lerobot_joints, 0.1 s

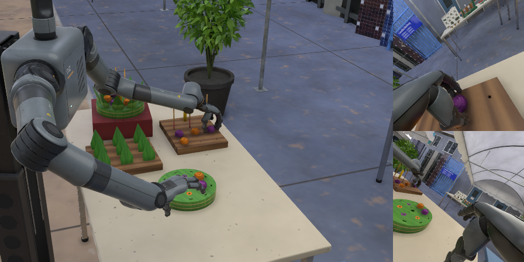R joints 50 85 -89 109 -125 -18 -156, 470 -165 172, 29 41 -87, 66 57 49, 96, tips 17 -13 122, 29 106 123, 6 107 125, -18 107 121. L joints 6 40 -9 73 13 -51 52, 552 547 50, 0 0 -100, -75 -66 0, 48, tips 16 -15 124, 26 -79 124, 6 -79 124, -13 -40 67. Torso joints 767. Base. Camera 547 -1357 1038, -3 88 -47, 100 5 3
{"right_j1.pos": 49.9, "right_j2.pos": 85.3, "right_j3.pos": -88.9, "right_j4.pos": 109.3, "right_j5.pos": -124.9, "right_j6.pos": -17.7, "right_j7.pos": -155.8, "right_grip.pos": 100, "right_thumb_x.pos": 16.9, "right_thumb_y.pos": -12.8, "right_thumb_z.pos": 121.9, "right_index_x.pos": 29.1, "right_index_y.pos": 106.0, "right_index_z.pos": 123.5, "right_middle_x.pos": 5.6, "right_middle_y.pos": 107.1, "right_middle_z.pos": 124.6, "right_ring_x.pos": -18.0, "right_ring_y.pos": 106.9, "right_ring_z.pos": 121.1, "left_j1.pos": 6.2, "left_j2.pos": 39.9, "left_j3.pos": -8.7, "left_j4.pos": 73.3, "left_j5.pos": 12.7, "left_j6.pos": -50.8, "left_j7.pos": 51.9, "left_grip.pos": 50, "left_thumb_x.pos": 16.4, "left_thumb_y.pos": -14.8, "left_thumb_z.pos": 123.5, "left_index_x.pos": 26.5, "left_index_y.pos": -78.8, "left_index_z.pos": 124.4, "left_middle_x.pos": 5.6, "left_middle_y.pos": -79.2, "left_middle_z.pos": 124.4, "left_ring_x.pos": -13.1, "left_ring_y.pos": -40.2, "left_ring_z.pos": 66.8, "t1.pos": 767.0, "forward.pos": 0.0, "left.pos": 0.0, "turn_left.pos": 0.0}

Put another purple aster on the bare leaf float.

{"right_j1.pos": 49.9, "right_j2.pos": 85.3, "right_j3.pos": -88.9, "right_j4.pos": 109.3, "right_j5.pos": -124.9, "right_j6.pos": -17.7, "right_j7.pos": -155.8, "right_grip.pos": 100, "right_thumb_x.pos": 16.8, "right_thumb_y.pos": -12.7, "right_thumb_z.pos": 121.9, "right_index_x.pos": 29.1, "right_index_y.pos": 105.9, "right_index_z.pos": 123.5, "right_middle_x.pos": 5.6, "right_middle_y.pos": 107.0, "right_middle_z.pos": 124.6, "right_ring_x.pos": -18.0, "right_ring_y.pos": 106.8, "right_ring_z.pos": 121.1, "left_j1.pos": 6.2, "left_j2.pos": 39.9, "left_j3.pos": -8.7, "left_j4.pos": 73.3, "left_j5.pos": 12.7, "left_j6.pos": -50.8, "left_j7.pos": 51.9, "left_grip.pos": 42, "left_thumb_x.pos": 16.4, "left_thumb_y.pos": -19.8, "left_thumb_z.pos": 123.5, "left_index_x.pos": 26.5, "left_index_y.pos": -74.8, "left_index_z.pos": 124.4, "left_middle_x.pos": 5.6, "left_middle_y.pos": -75.2, "left_middle_z.pos": 124.4, "left_ring_x.pos": -13.2, "left_ring_y.pos": -40.5, "left_ring_z.pos": 66.0, "t1.pos": 767.1, "forward.pos": 0.0, "left.pos": 0.0, "turn_left.pos": 0.0}
